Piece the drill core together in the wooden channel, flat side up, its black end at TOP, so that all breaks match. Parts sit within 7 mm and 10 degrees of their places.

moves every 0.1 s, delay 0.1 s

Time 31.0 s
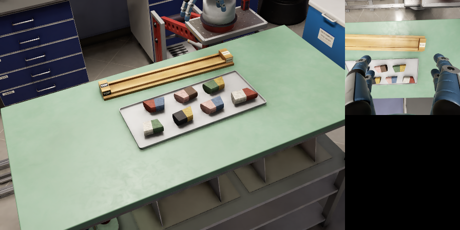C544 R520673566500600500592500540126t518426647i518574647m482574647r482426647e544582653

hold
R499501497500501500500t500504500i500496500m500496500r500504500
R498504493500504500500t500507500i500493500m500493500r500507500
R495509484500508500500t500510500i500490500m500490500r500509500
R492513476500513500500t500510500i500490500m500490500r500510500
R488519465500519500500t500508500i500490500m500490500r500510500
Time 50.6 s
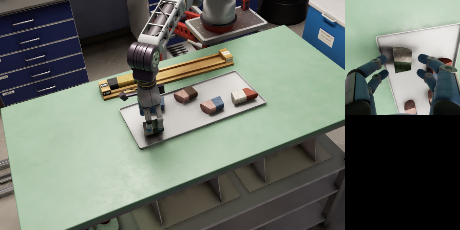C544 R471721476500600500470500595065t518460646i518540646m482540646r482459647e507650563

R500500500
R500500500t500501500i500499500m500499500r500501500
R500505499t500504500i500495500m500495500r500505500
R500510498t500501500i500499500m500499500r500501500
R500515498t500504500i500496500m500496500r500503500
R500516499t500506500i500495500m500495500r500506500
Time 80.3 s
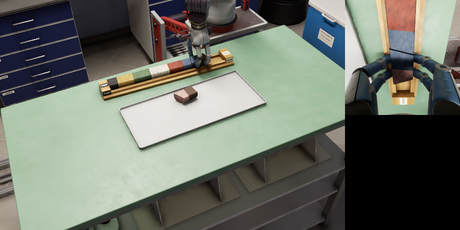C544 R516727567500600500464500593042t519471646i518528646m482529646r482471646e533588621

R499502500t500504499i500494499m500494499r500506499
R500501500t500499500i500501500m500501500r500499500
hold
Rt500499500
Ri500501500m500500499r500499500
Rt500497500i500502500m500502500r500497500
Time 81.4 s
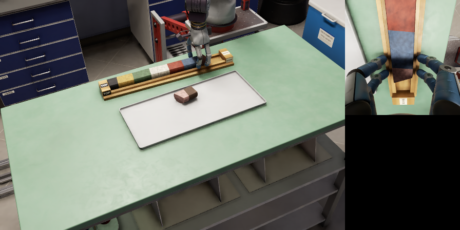C544 R516726567500600500464500593064t519460646i518539646m482540646r482460646e533588621

R495479485500498500500
R492480475500497500500
R488484463500496500500
R486489454500495500500
R484497448500494500500
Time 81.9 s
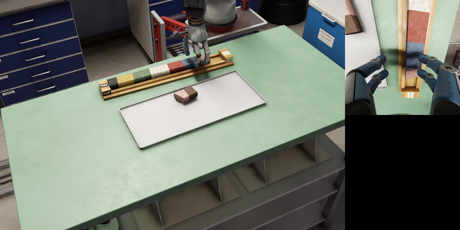C544 R513717555500600500460500592065t519459646i518540646m482541646r482459646e534588621

R483503447500494500500
R483508447500494500500
R483509448500494500500
R485509453499495500500
R488509460499496500500
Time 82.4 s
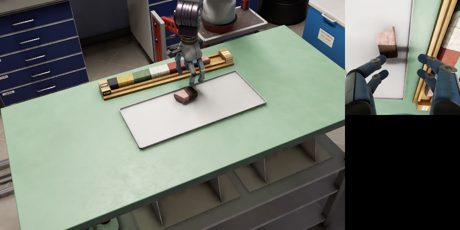C544 R505719528500600501450499587065t519459646i518540646m482541646r482459646e528598601

R492507472499497500500
R494505482
R497502492499499501500
hold
hold
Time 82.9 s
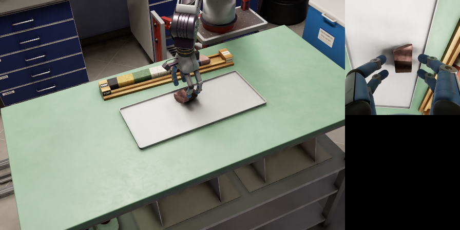C544 R502721517500600500447500585065t519459646i518540646m482541646r482459646e525605591

hold
R500505500t500502500i500499500m500498500r500502500
R500511499t500505500i500493500m500493500r500507500
R500516499t500517498i500476496m500476496r500524496
R501516500t500502500i500498500m500498500r500502500
R500513500t500500501i500501501m500501501r500499501
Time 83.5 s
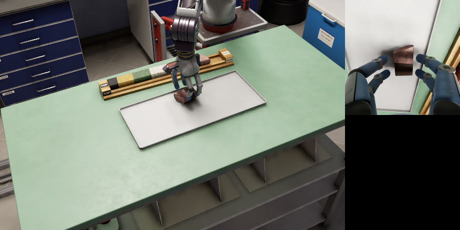C544 R503725517500600500447500585050t519466646i518532646m482532646r482468646e524607589

R501510500t500500501m500505502r500495502
R500507500m500501501r500499501
R500502500t500505500
Rt500505499i500490498m500490498r500509498
Rm500490498
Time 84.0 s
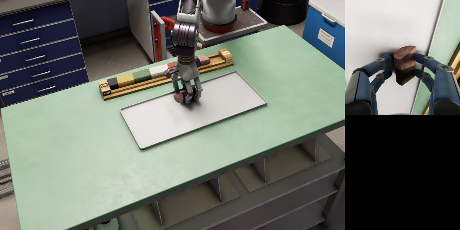C544 R503729517500600500447500585048t519470646i518534647m482534647r482468647e524608588

Rt500504499i500489498m500489498r500510498
R500498500t500505499
R500494500m500494500
R500487500t500505499i500493499m500493499r500507499
R500478500t500505499i500492499m500492499r500508499
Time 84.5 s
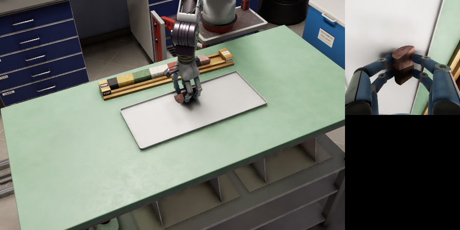C544 R503728517500600500447500585037t519474646i518527646m482527646r482474646e524608588

R502473503t500506499i500490498m500490498r500509498
R505471508500501499500t500503500i500493499m500493499r500506499
R510474516t500501500i500496499m500496499r500503499
R515480526500503500500i500498499m500498499r500501500
R521487534501504500500t500500499i500499500m500499500
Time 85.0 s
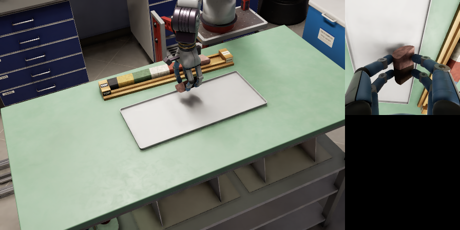C544 R504716520500600500448501585037t519474646i518527647m482527647r482475646e527602596

R525494541501504500500i500499500m500499500
R526499543500504500500t500497501i500503501m500502501r500496501
R527501545500505500500
R527502544501505500500
R527502545501505500500i500501500r500499500
